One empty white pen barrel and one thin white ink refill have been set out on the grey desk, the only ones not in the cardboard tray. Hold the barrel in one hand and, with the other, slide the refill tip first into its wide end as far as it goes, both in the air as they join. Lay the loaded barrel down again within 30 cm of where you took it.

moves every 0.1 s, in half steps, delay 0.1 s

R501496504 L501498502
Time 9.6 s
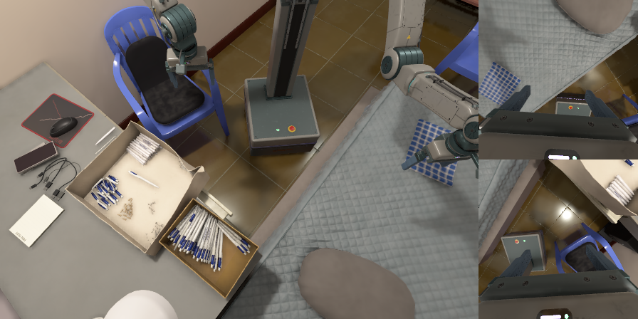C567 R462660386500600500400500493110e411567450 L640677317500600500400500493110e634655401

R497498500498502501500
R487502485493508501500
R467508457484522503500
R440514427471538503500
R409520399460554505500
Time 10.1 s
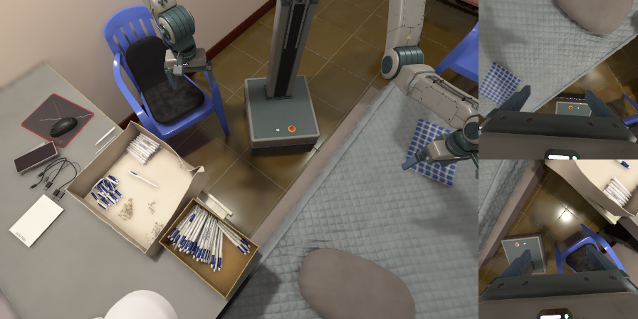C567 R460661383500600497400500497110e411568450 L640677317500600500400500493110e634655401

R377526381448568503500
R346528372440578503500
R319530377434586502500e484588534
R299530393432588502500e491592536
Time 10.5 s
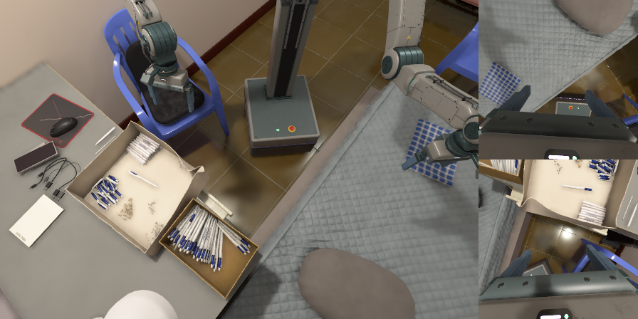C567 R442665364493596473405502532110e408578454 L640677317500600500400500493110e634655401

R286534419430586500500e494596536
R288538449435578499500e497600541
R299542479439570498500e502598540
R321546502446560497500e505594540
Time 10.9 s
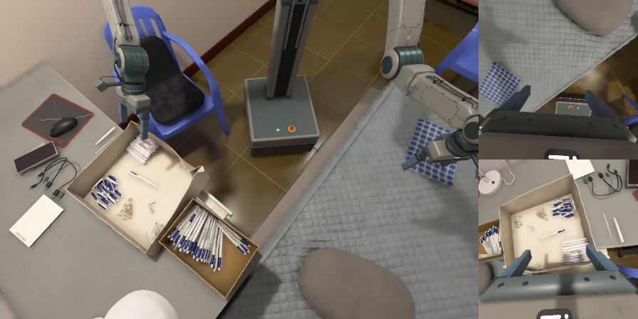C567 R404673347470578445434525571110e407597461 L640677317500600500400500493110e634655401

R349546520455550498500e508586538
R381542528465538498500
R413532530476526499500
R447520523484516500500
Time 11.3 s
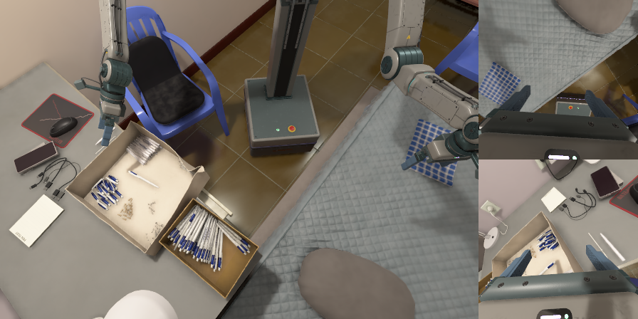C567 R379681349455565438456544578110e408608466 L640677317500600500400500493110e634655401

R473508514
R491500508496504501500
hold
hold
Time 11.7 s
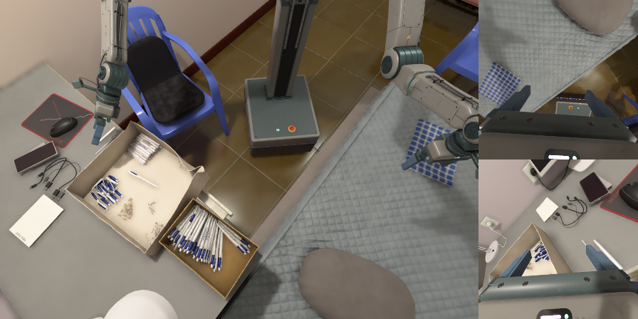C567 R374683351452561437460548578110e408611467 L640677317500600500400500493110e634655401

hold
hold
hold
R492502512504496505460
R478510518506492508460
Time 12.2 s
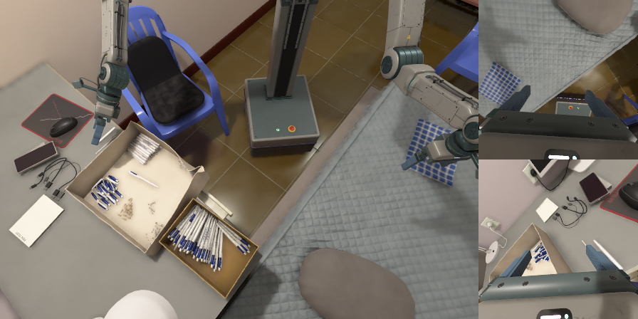C567 R374683351452561437459548578110e408611468 L640677317500600500400500493110e634655401

R463522528513486515460
R451532532515480521460
R453542534517476524460
R461548532520476525460
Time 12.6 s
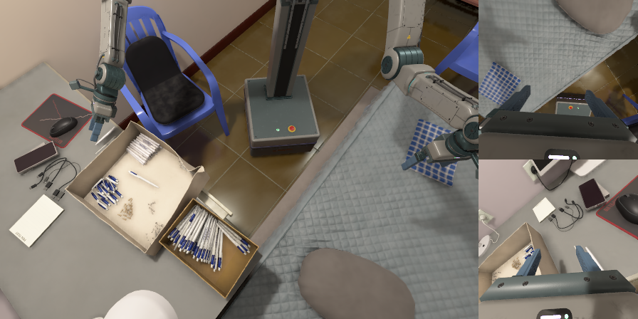C567 R367688354452561437449539577070e408612468 L640677317500600500400500493110e634655401

R475554526520476525460
R487556519522476523460
R497562515522474523473
R505564512523474522500
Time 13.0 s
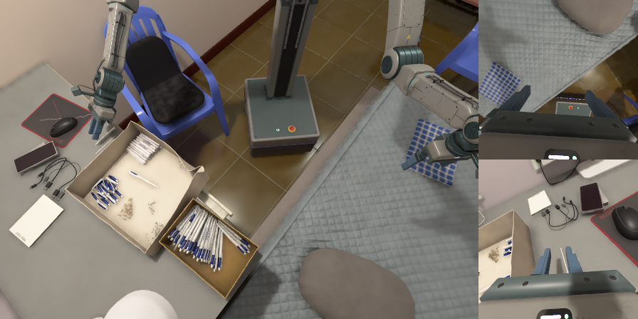C567 R363697358452562438435522572021e411622471 L640677317500600500400500493110e634655401

R509560508522476521500
R512552505520480518500
R511540504516486513500
R511530504513490510500
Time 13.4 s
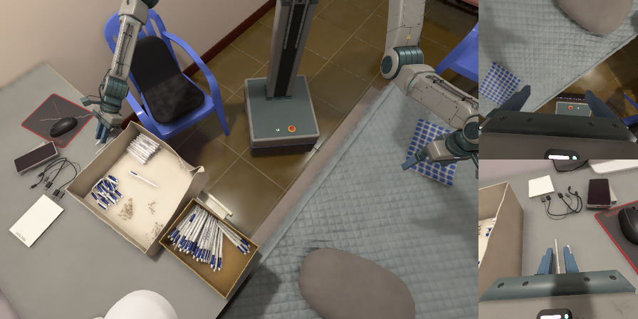C567 R364708359453565440424505565021e416634471 L640677317500600500400500493110e634655401

R508516504508494506500
hold
hold
hold
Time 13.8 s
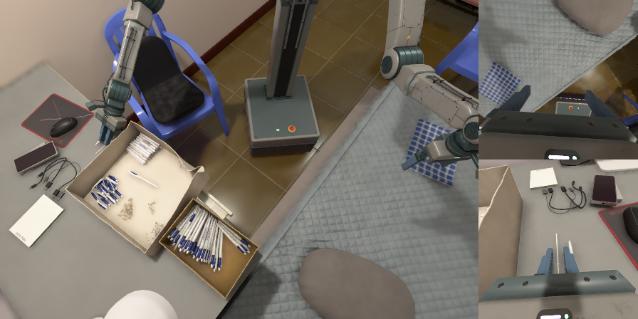C567 R365711359453566441421500562021e418639471 L640677317500600500400500493110e634655401

hold
hold
R503494503
R502492506
hold
R501492504
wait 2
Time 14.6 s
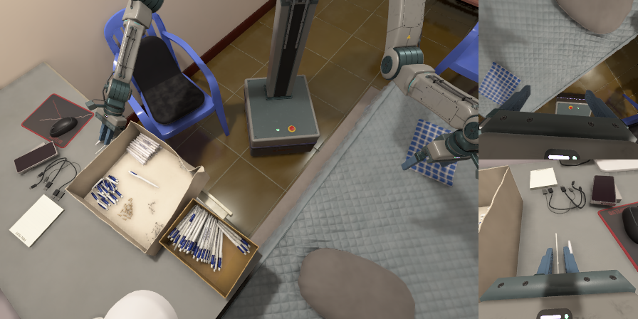C567 R365711360453566441421500562021e418638471 L640677317500600500400500493110e634655401

hold
R501496502
R502500499
R502504499
R503508497
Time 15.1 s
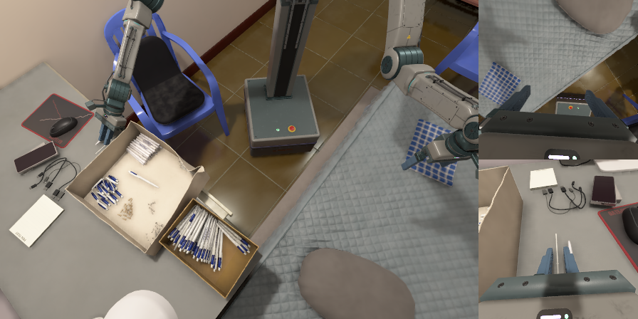C567 R365711359453566441421500562021e418639471 L640677317500600500400500493110e634655401

R502508499
R501508502
R501506502
R501506502
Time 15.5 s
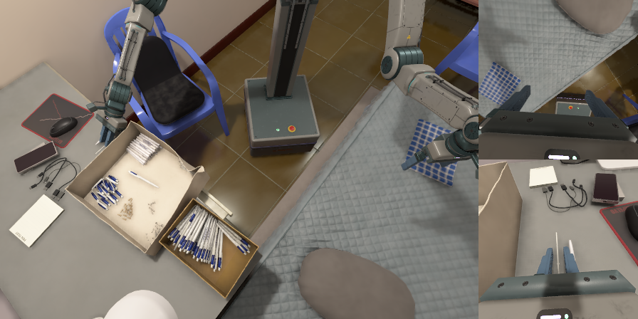C567 R365713359453566441421500562021e419641470 L640677317500600500400500493110e634655401

R501496502
hold
hold
hold
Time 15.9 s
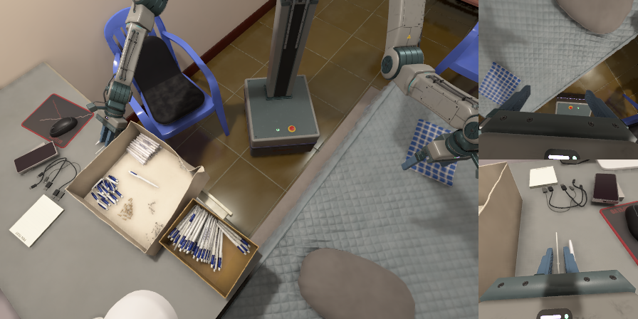C567 R365713359453566441421500562020e419641470 L640677317500600500400500493110e634655401

hold
hold
R501496502500500500492
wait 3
R503496503498500501493
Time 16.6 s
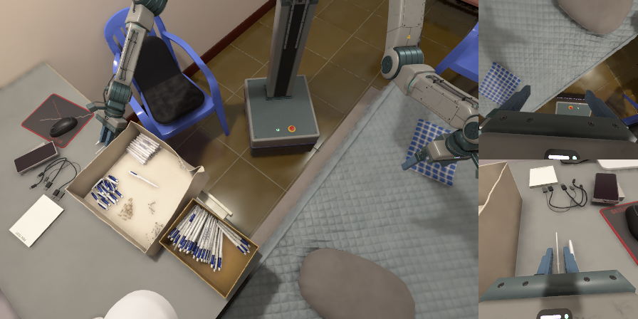C567 R365713359453566441421500562012e419641470 L640677317500600500400500493110e634655401

hold
R503496503500500500497
hold
R501496502500500500497
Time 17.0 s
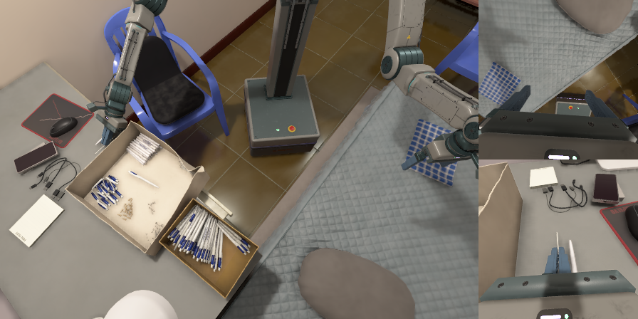C567 R365713359453566441421500562002e419641470 L640677317500600500400500493110e634655401

hold
hold
hold
R497474497498498501500 L484500500499500506460
R494448492497494503500 L463502499499500511460
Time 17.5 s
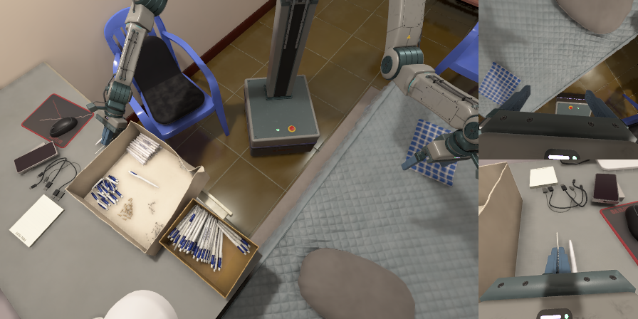C567 R365713359453566441421500562002e419640470 L640677317500600500400500493110e634655401

R498410481497492505500 L435504496499502521460
R506386472495490507500 L415506494499502527500
R530374460492488506500 L401508493498502530500
R552378453491488505500 L394510491500502531460
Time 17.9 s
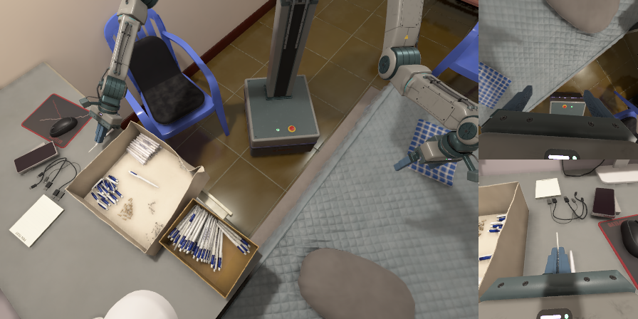C567 R364699355454563437419499558002e413627470 L629678316489599500401489494081e630655400

R579394451491488502500 L393510492500502531460
R599412450492488499500 L394508491498502533460
R616430452492490496500 L393506492498502533460
R625446454492490496500 L394506491498502533470
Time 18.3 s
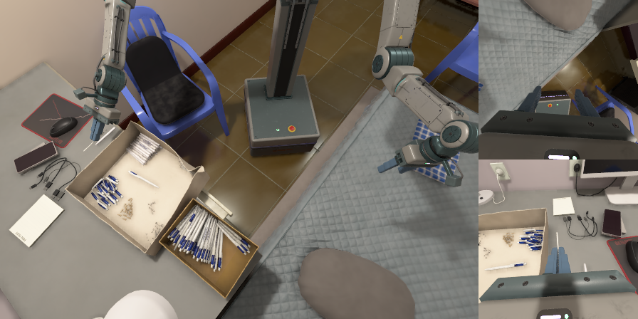C567 R374684347457559432415500553002e409616468 L613680314474596500404474495056e625655400

R631458458493488495500 L393506492497502531500
R636470461492488494500 L394506491497502531500
R640478466494486492500 L394506491497502531500
R644484470494486492500 L396506492497502531500
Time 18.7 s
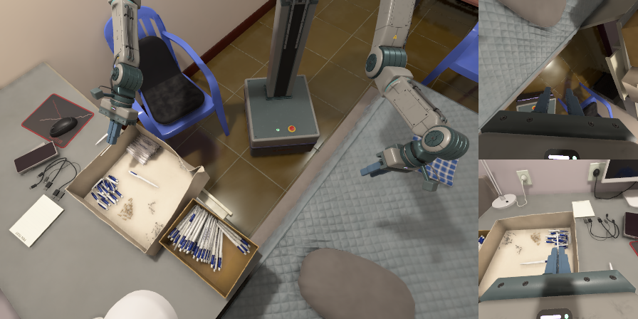C567 R398676339464558427412506547002e412624467 L593681312455589499411455496030e618654400

R643490473495484491500 L396504492498502530500
R645494475495484491500 L396504492498502530500
R644500477495482491500 L396504492497502528500
R647504480495482491500 L396504492497502528500
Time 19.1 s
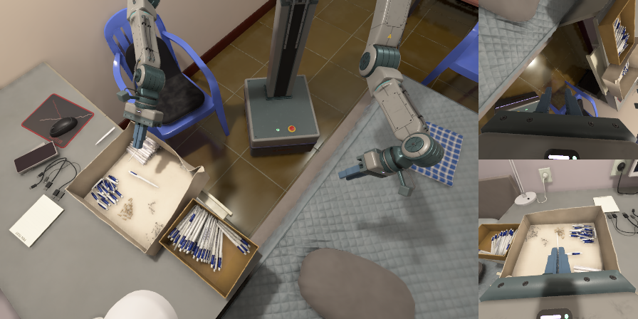C567 R419675334472557423409510541002e417637466 L577683310442582499419442498026e614653400

R647506483498482491500 L397504494496502527500
R647508483498482491500 L397504494496502527500
R645510485498480491500 L397504494497502525500
R646514486498480491500 L397502494496502524500
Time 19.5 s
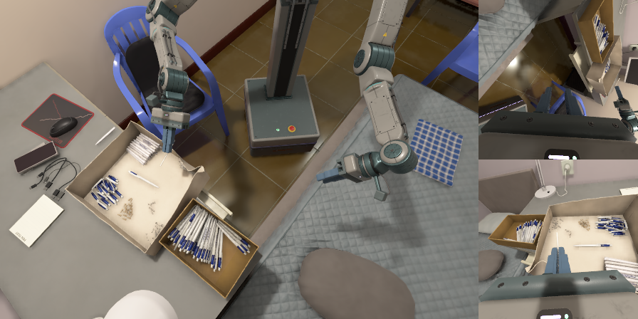C567 R443677331483557420406516531002e430656462 L560684309430572499428430500026e608651400

R646516486500480490500 L398502496498502523500
R648516488500482490500 L399502497496502521500
R646516486500482490500 L415502497497502518500
R646516486501482489500 L435500499496500514500
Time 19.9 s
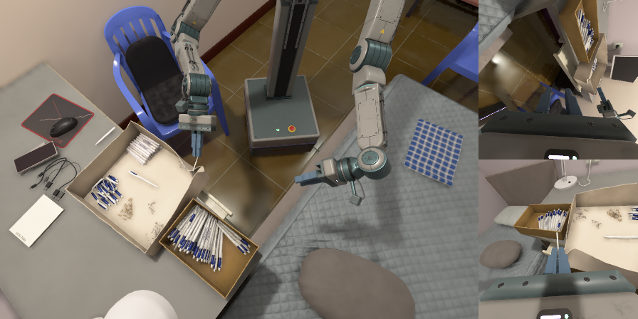C567 R467680328495557418404521520002e449672458 L542685308421562499438421502026e603646397

R645516485502482490500 L462498500
R645516485502482490500
R647514483502482490500
R645512482502482490500 L501496504501500502500
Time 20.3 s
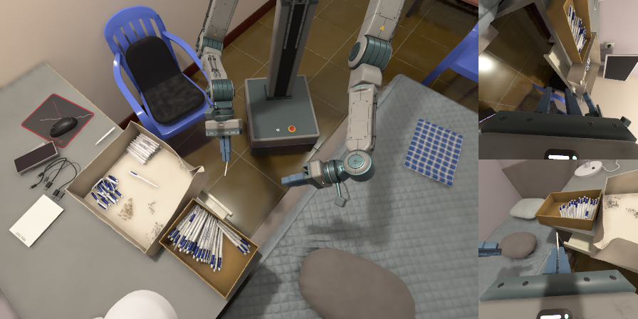C567 R494684325508558419404527510002e478686452 L533685307418557498443418503026e600642396

R645508482502482490500
R642504484502484493500
R631496486499484493500
R613492490498486494500
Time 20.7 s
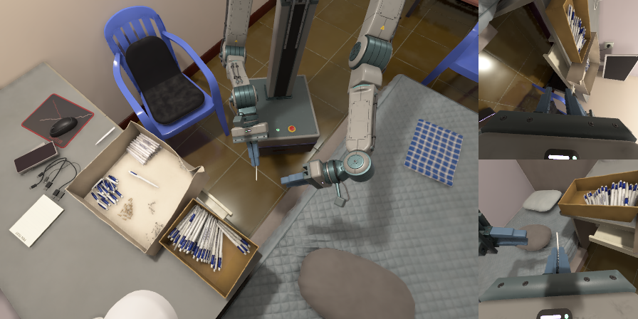C567 R515685322518558421405531502002e496689448 L533685307417556499444417503026e600641395

R587488493499488496500
R564488496497492497500
R538492500
R520494502499498498500
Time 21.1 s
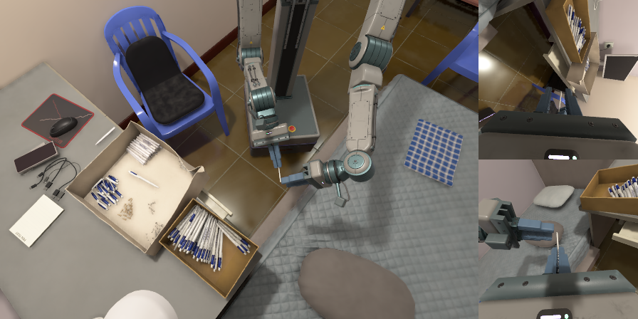C567 R531684320525557422406534495002e512690446 L533685307417556499444417503026e600641395

R507496502
hold
hold
hold
hold
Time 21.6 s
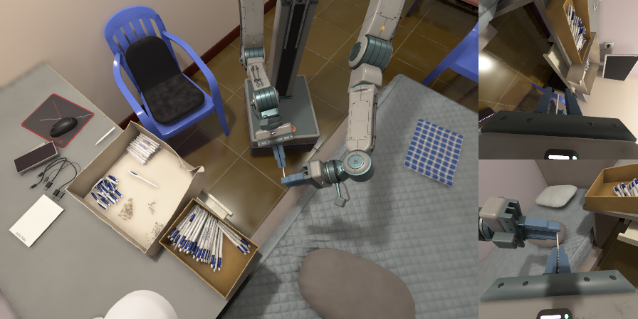C567 R533684320526557422406534494002e514689446 L533685307417556499444417502026e600641395

R501498502 L502494506
L502492506
hold
R501498502
hold
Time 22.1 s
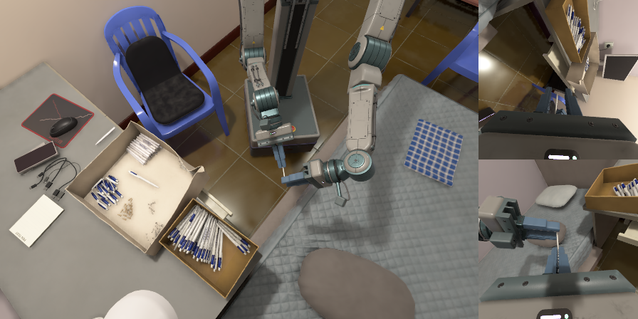C567 R533684320526557422406534494002e514689446 L533685307417556499444417503026e600642396

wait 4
L503498503
L503500503497498500492
L503500503
hold
hold
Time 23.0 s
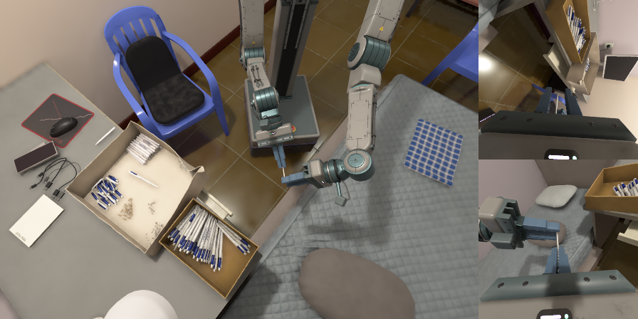C567 R533684320526557422406534494002e514689446 L533686307418557498443418503019e600643397

L500496503500500500492
hold
L501496502500500500496
hold
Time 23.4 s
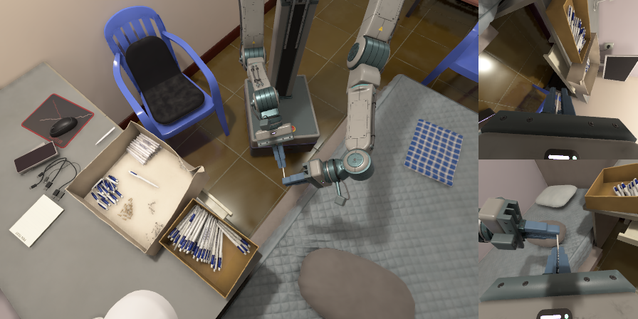C567 R533684320526557422406534494002e514689446 L533686307418557497443418503010e599643397

L503496503500500500497
hold
hold
R500496503500500500526
hold
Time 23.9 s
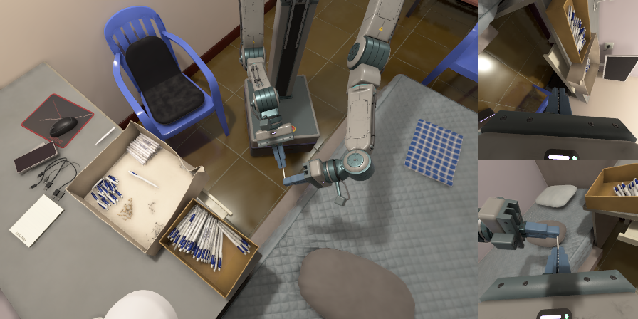C567 R533684320526557422406534494002e514689446 L533686307418557498443418503001e600643397

hold
hold
R501498502
hold
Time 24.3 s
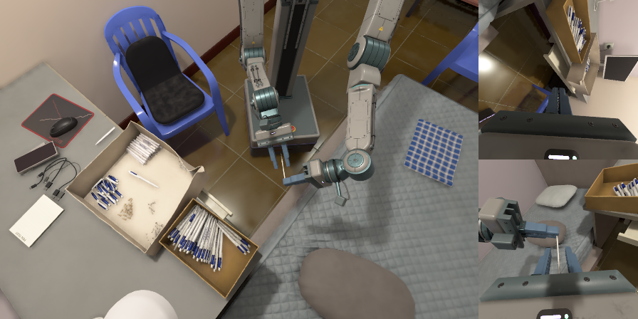C567 R533684320526557422406534494028e514689446 L533685307418557498443418503001e600643397

R494494502
R484484505498504501500
R464474509500508503500
R443466513498514504500
R419462517499518506500 L501494504496502501500
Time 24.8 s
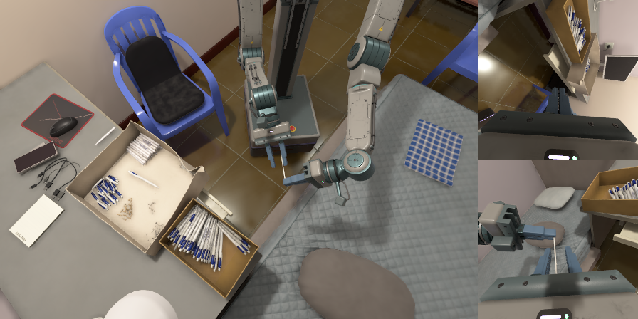C567 R529682321523557421406534496028e512690446 L533686307418557498443418503001e600643397

R396460521499520506500 L504492505490508500500
R377464526499522508500 L508488506479514499500
R367472527500524510500 L512482508470520498500
R364480526500524510500 L515478511463524499500
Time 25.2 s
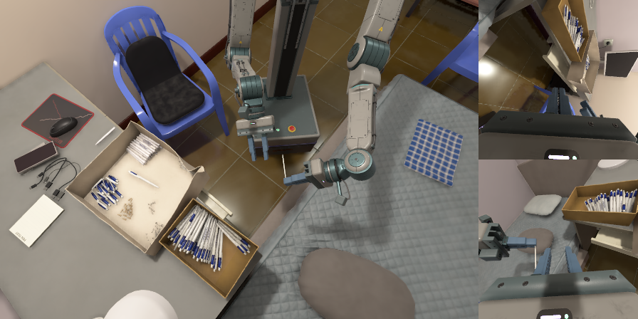C567 R509676325510557419405530509028e493689448 L534684308418557498444419514001e600644398

R364484526500524510500 L517476512460526499500
R362488528502524512500 L517476512459526497500
R362490528502526512500 L516476510459528497500
R361488526501526514500 L517476512459528497500
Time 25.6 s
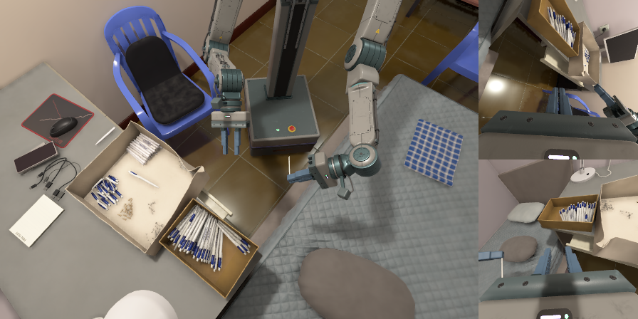C567 R486674329495558419405524522028e470683452 L537681309418557497447426541001e600648400

R361490526501526514500 L516476510458528499500
R361488526501526514500 L519476510458528499500
R359490527503528513500 L516476510458528499500
R359490527502528512500 L517476512459528497500
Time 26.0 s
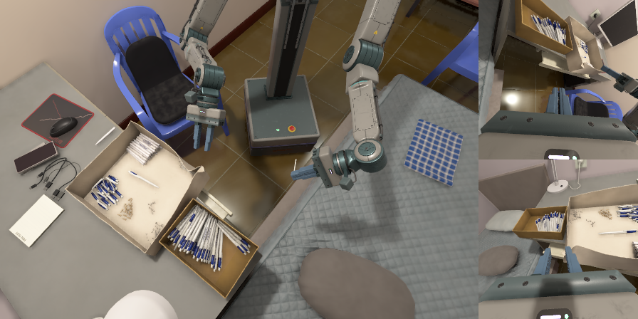C567 R465673332481558421408517535028e454675456 L539678310418557496454437563001e600650402

R361492529502528512500 L516476510459526497500
R361494529505526512500 L518476509459526497500
R364494529505524512500 L518478509459528497500
R362498530503524510500 L518478509458528499500
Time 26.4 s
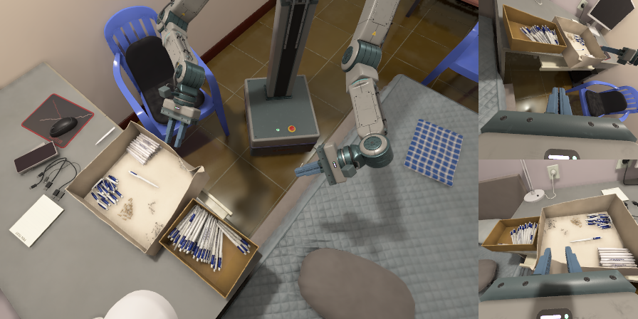C567 R439673337464558427414510550028e431657462 L542674312418557495466458584001e600653404

R363498532503522510500 L519478510458528499500
R363502532502522509500 L517476512458528499500
R365504533504520507500 L516474510458528496500
R366508535502520506500 L516476510458528496500
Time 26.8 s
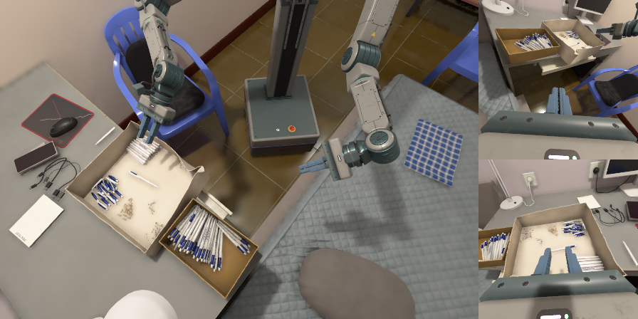C567 R416674342452557433421505561028e419640466 L544670313418557495480481596001e601654405

R367510537502518506500 L518476509458526496500
R368516538504518505500 L518478509459526497500
R371520541504516505500 L518476509459528497500
R375528546504514502500 L516476510459528497500
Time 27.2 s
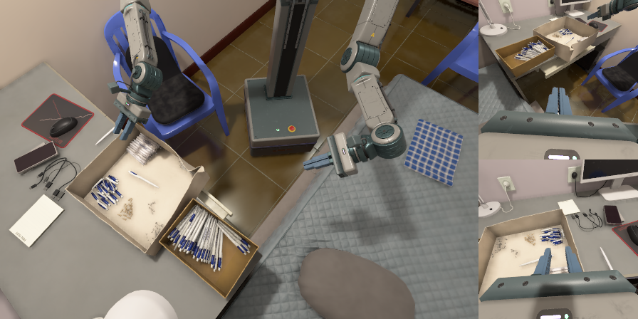C567 R396676347445557439427502568028e413627468 L546668314419558493493502600001e601656406

R378536550504512502500 L516476510459528497500
R388546556504510499500 L516476510459528497500
R399556562506508498500 L517476512459528497500
R415570570508504494500 L518476509459528497500
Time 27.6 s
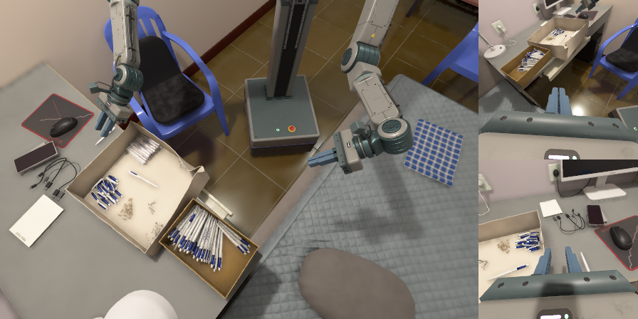C567 R376683354441558444431500573028e409616469 L549664315419558493509525596001e602656406

R435584579509502492500 L518476509459528497500
R458584575508498491500 L516478510462524498500
R481574565508498491500 L513480510467520498500
R497552547506498492500 L509486508477514498500
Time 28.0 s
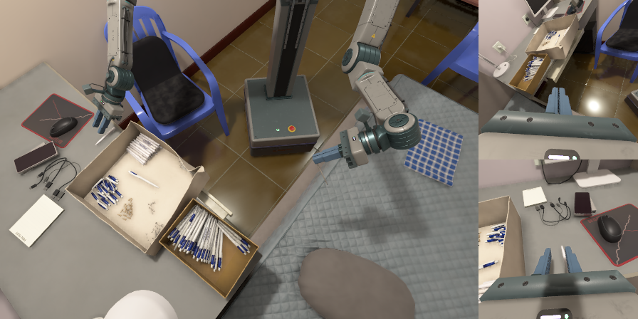C567 R365697366443563447432500573028e409615472 L551661317418557492524546586001e603657407

R503526529503498495500
R503508513 L504496502494504499500
hold
hold
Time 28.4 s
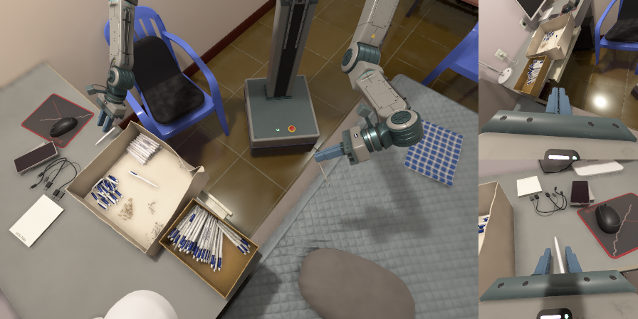C567 R365703370446566448431500572028e409617474 L552660317418557492529552580001e603658407

hold
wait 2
R504494505
R504492505
hold
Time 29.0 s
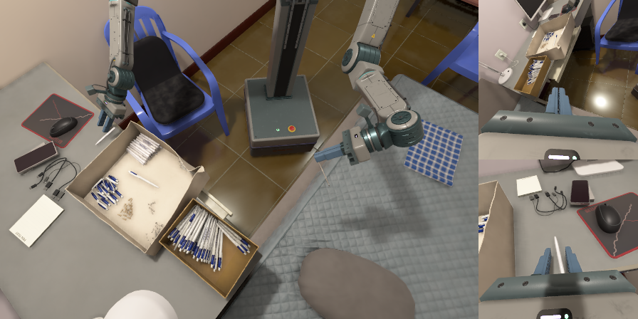C567 R365703370446566448431500572028e409616474 L552660317418557492529552580001e603658407

hold
hold
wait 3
R499502498500494500500
R496512495500488500500
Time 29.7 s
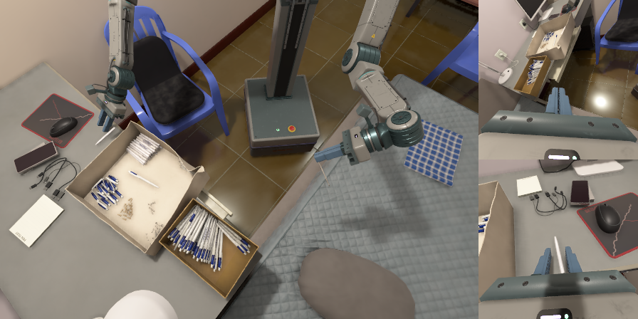C567 R365703370446566448431500572028e409616474 L552660317418557492529552580001e603658407

R490530490500482500500
R488542489500478500500
R490544490498482501500
R495536494498488501500
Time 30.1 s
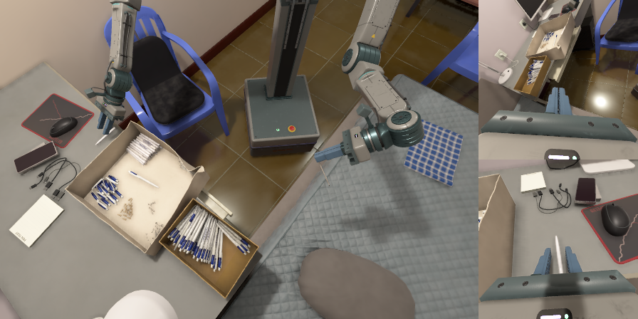C567 R363708369451566443424500565028e413627475 L552660317418557492529552580001e603658407

R500522497
hold
hold
hold
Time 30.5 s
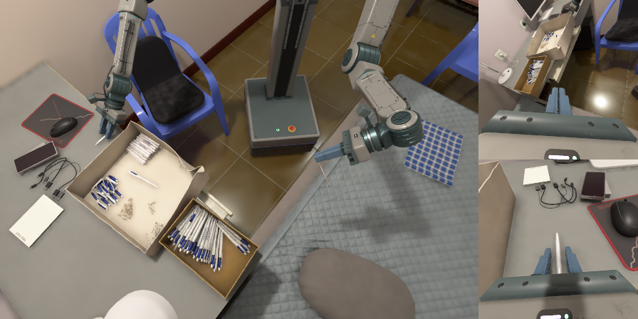C567 R363712367453566441422500562028e415632475 L552660317418557492529552580001e603658407

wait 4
R503496503500500500497
hold
hold
hold
